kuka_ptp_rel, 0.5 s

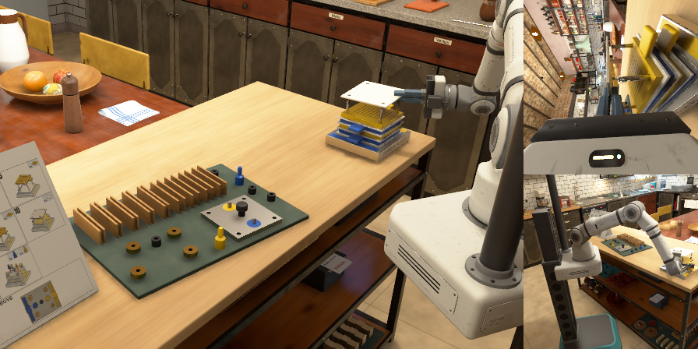R joints 35 62 87 -94 -87 119, 665 -153 156, 54 84 -8, -2 -8 -100, 3. Torso joints 550. Base. Camera -692 854 775, 80 -36 -48, -38 -92 5

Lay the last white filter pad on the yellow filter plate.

PTP_REL {A1 -0.06, A2 0.99, A3 -0.53, A4 0.07, A5 0.07, A6 -0.46}
GRIP(0.0)
